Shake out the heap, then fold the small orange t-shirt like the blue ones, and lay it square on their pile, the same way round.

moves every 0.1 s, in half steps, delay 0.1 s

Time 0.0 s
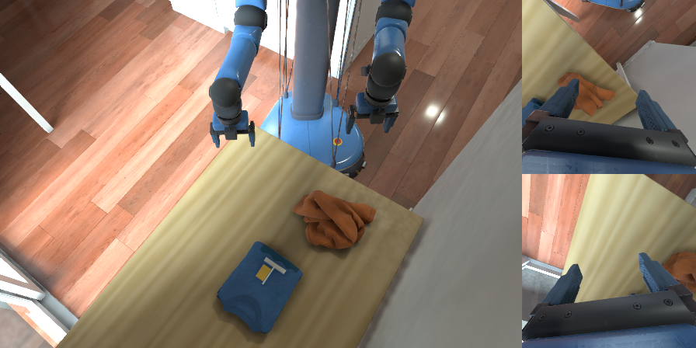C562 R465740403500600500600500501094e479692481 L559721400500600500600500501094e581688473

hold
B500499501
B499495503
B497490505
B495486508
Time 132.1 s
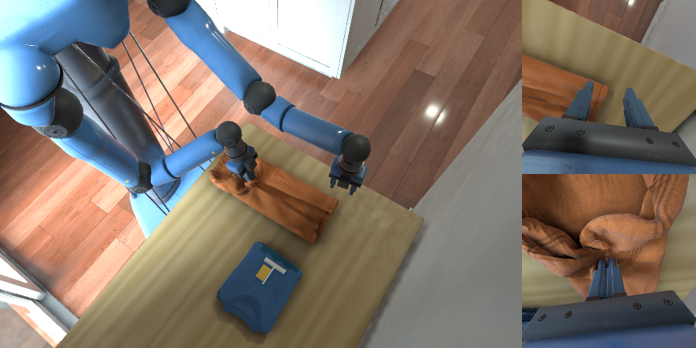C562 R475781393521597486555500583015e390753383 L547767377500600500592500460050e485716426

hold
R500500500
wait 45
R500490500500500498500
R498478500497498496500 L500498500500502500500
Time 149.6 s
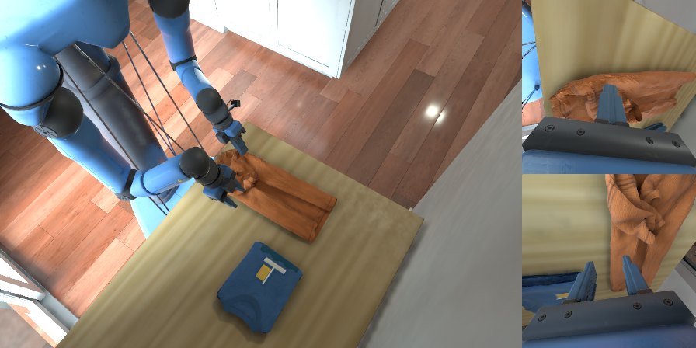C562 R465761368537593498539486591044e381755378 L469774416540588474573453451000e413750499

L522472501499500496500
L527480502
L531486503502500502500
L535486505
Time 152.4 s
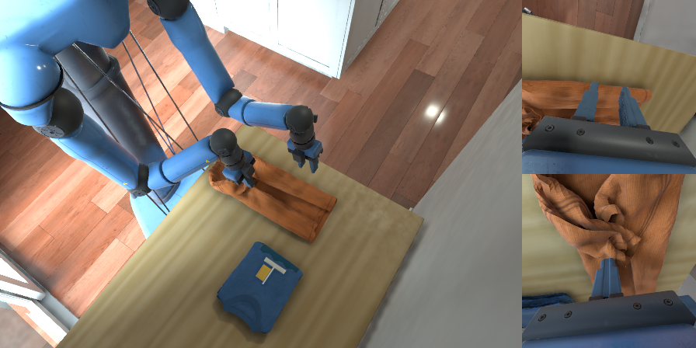C562 R475773385525597491552495585000e390753381 L523766394515598491582482446041e458745446

R505510519 L552500468505500509504
R507510519 L550500470505500507500
R507512517 L548500470505500507504
R504512515 L544500473505500507500
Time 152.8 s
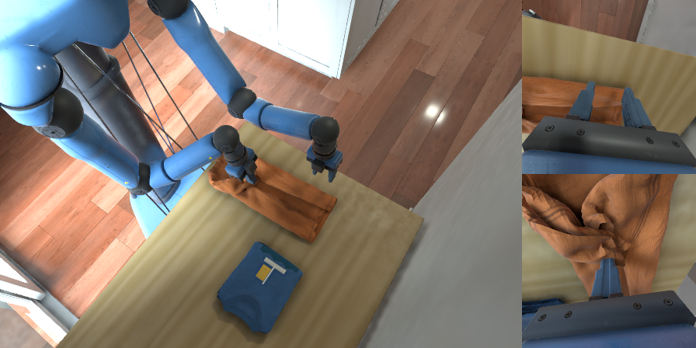C562 R476775389525597491552494585000e391753382 L535766387508600495583491445049e470736438

R502512514 L541500475505500505503
R500514510 L535500476503500506500
R499516506 L529500479503500506500
R501516504 L526500484503500504500
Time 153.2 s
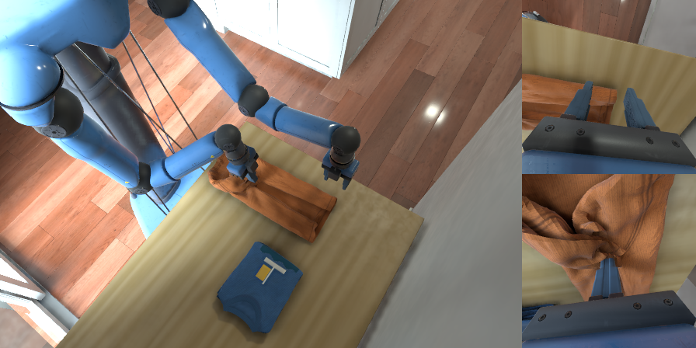C562 R477778392525597491552494585000e390753382 L543767382502600499584498445052e479725431

R501512504 L522500486502500502500
R501506504 L515500492500500502500
R500502502 L507500495500500502503
L504500497
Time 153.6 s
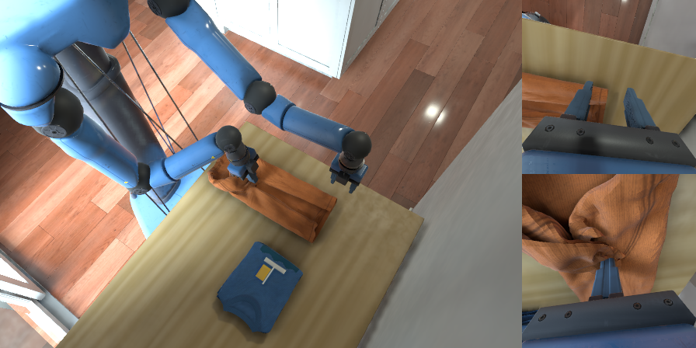C562 R477781392525597491552494585000e389754382 L548767379499600500584501445052e485717428

R498500500
R496492499500500498500
R492480499499502496500 L500500498
R486468500497502494500
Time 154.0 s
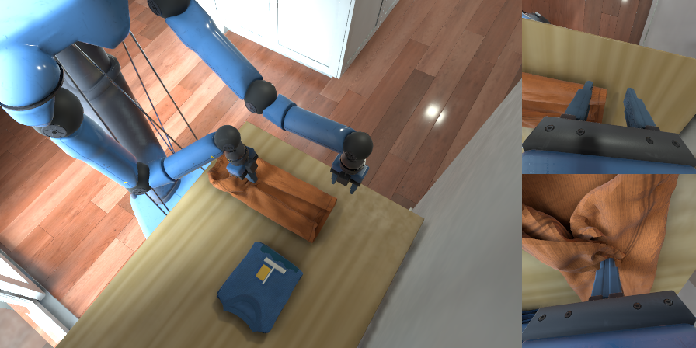C562 R476779392526596491552494585000e389754382 L548767379499600500584501445052e485716427

R484460499497500492500 L498498498
R485462496499500494500 L498498498
R485470496497500494500 L498500498
R481482493
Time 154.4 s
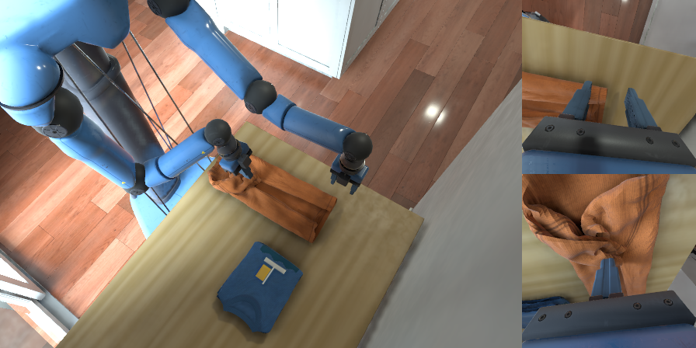C562 R473771392530595489552493585000e387754382 L548767379499600500584501445055e485716427

R474494492500500498500 L497500496
R468502491500500498500 L497500496
R469508493
R475516498 L498500498
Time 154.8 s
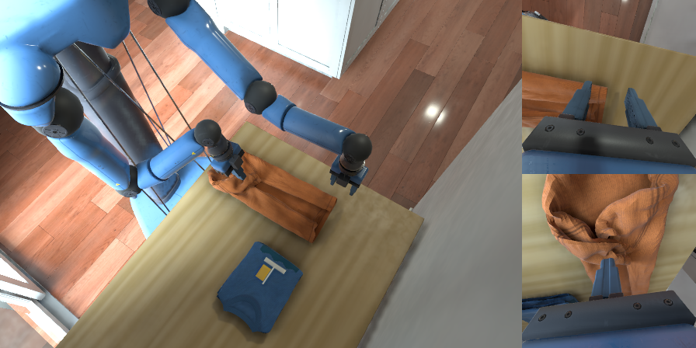C562 R467770390532594489552492585000e381755381 L547767378499600500584501445055e485716427

R483524505500500502500 L498500498
R489530508503500504500 L498500498
R493536507503500506500 L498500498
R497532505503500506500
